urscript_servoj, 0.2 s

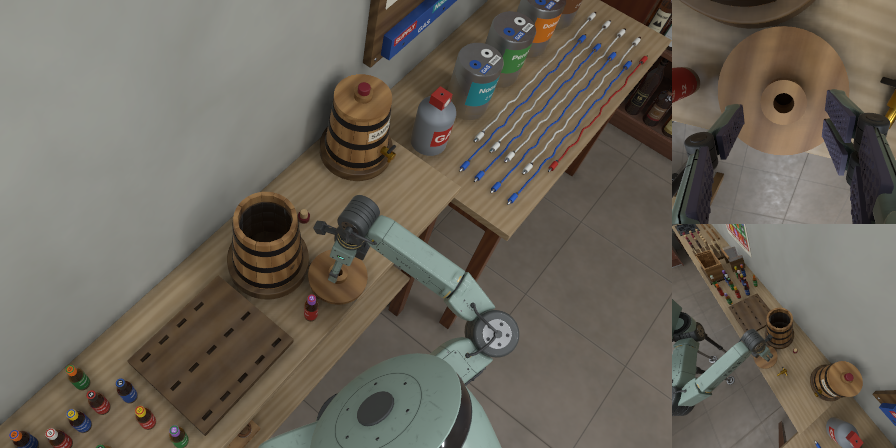R joints 81 103 -70 115 -69 96 -7, 627 -130 66, 8 7 -99, 71 -70 1, 68. Torso joints 612. Base. Camera -23 193 1496, 46 -21 -86, -33 -94 6
servoj([1.4123, 1.7956, -1.2143, 2.0024, -1.2019, 1.6818, -0.1238])
rq_move(111)
set_torso([0.612])
set_base([0.000, 0.000, 0.0000])

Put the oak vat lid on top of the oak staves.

servoj([1.4142, 1.7734, -1.2449, 2.0182, -1.2261, 1.6634, -0.1226])
rq_move(128)
set_base([0.000, 0.000, -0.0002])
